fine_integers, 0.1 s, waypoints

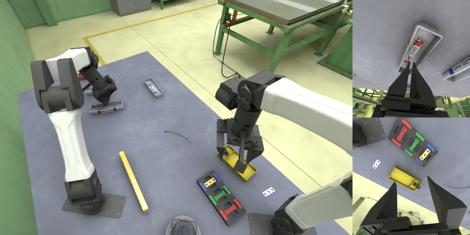R 202 -135 138, -2 -2 -100, 2 100 -2, 75. L 478 414 43, 15 -28 -95, 85 52 -2, 8. Camera -83 9 642, 65 8 -76, 12 -99 0
20250,-13549,13808,-384,-31227,249,7500,47756,41373,4287,14009,24970,-2499,800

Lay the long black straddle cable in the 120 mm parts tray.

20256,-13505,13816,-273,-31259,159,7500,47604,41110,6864,14070,24875,-2397,1300
